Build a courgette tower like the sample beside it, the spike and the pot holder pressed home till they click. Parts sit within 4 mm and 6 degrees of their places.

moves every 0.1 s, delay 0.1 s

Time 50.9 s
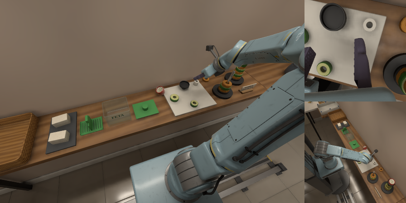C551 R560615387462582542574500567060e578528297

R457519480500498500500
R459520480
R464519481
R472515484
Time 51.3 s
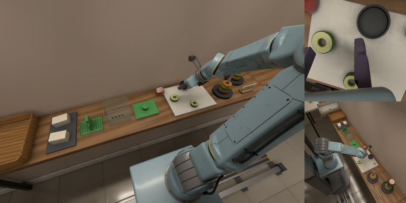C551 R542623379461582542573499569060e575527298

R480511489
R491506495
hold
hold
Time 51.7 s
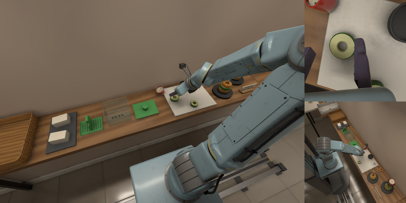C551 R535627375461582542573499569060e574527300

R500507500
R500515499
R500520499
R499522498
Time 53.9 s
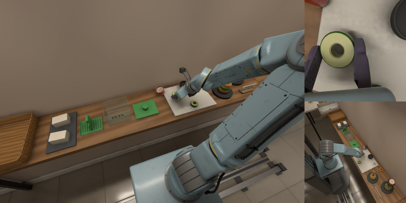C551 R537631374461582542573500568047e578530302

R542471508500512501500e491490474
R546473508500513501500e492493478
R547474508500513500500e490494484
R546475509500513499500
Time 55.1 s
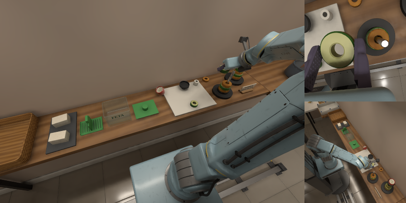C551 R595599384486582556597500524047e572524288

R503498501500500500500
R499500500
hold
hold
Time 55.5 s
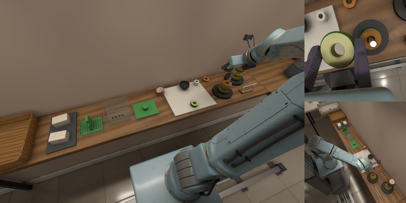C551 R597598385486582556597500524047e572524288

hold
R510500502
R521500503
R526502504
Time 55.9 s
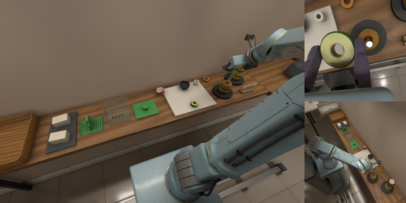C551 R601598385486582556597500524047e575526289

R524504504
R516508503
R507511501
R502513500
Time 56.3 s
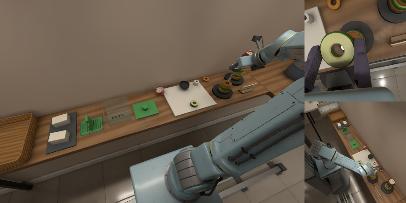C551 R608602387486582556597500524047e581529291

R501515500e509506500
R501523500e513508501
R501530500e515510504
R500533500e516511506
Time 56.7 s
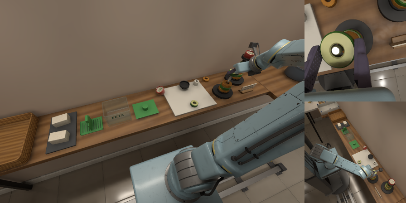C551 R608611387486582556597500524047e586532292

R500532500e516511506
R500523500e512509505
R500514500
R500506499
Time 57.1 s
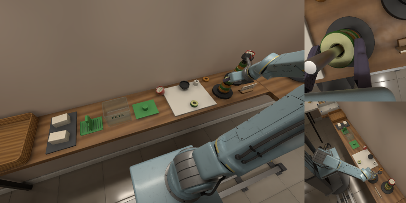C551 R609622387486582556597500524047e591536294

hold
hold
R500500501500500500513
hold
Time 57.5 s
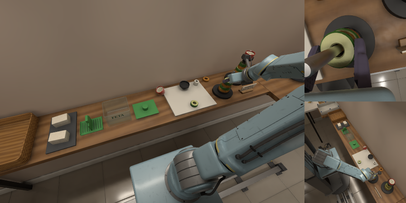C551 R609622387486582556597500524049e592536294

R500500500
hold
hold
hold
R502490502
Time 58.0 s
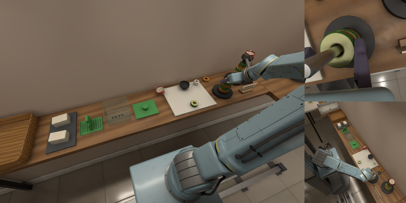C551 R609622387486582556597500524060e592536294

R503480505500501500500
R498473511500505500500
R492471518500509500491
R484475523500512500500
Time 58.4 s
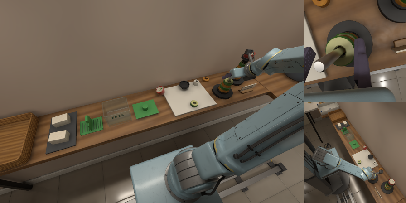C551 R609615389488582556598500521060e587533295

R479483524500513500500
R477493523500513500500
R477504520500512500500
R479516518500513500500
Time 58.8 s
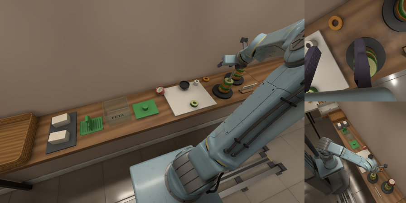C551 R601607399499582557600500502051e574528303

R481526516500513500500
R486535514500514500500
R491540513500514500500
R496536510500510500500
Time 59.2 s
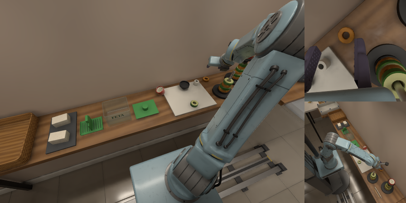C551 R592620407512582556598500479051e563531319

R500526506500505500500
R501514502
R500506501
hold
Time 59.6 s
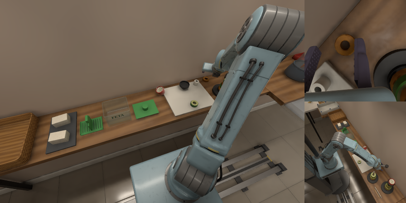C551 R592630410516582555596500472051e562533325

hold
R499508500
R498516500
R498522500
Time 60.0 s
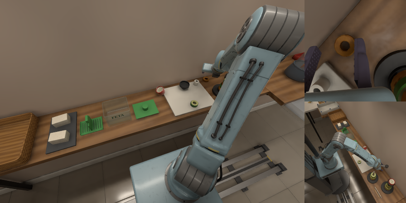C551 R592632410516582555596500472051e564535327

R498523500
R498519500
R498513500
R498507500
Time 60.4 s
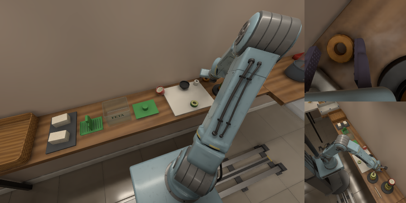C551 R591641410516582555596500472051e566538330

hold
R500500500
R501499500500500500486
hold
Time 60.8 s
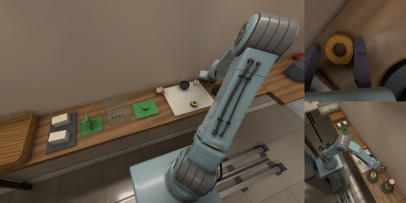C551 R591642410516582555596500472051e566539331

hold
hold
hold
hold
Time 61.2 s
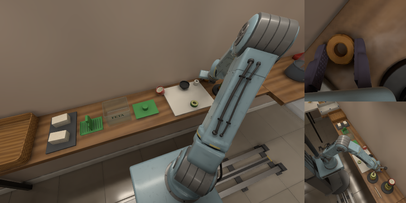C551 R591642410516582555596500472038e566539331

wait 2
R500489499
R499477498500499500500
R499465493500494500500
R500459489500488500500e505482465
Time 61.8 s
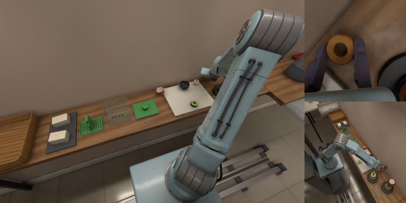C551 R590636409515582555597500474038e565536328

R502456483500484500500e507482460
R501459481500483500500
R503460479500482500500
R505461478500482500500
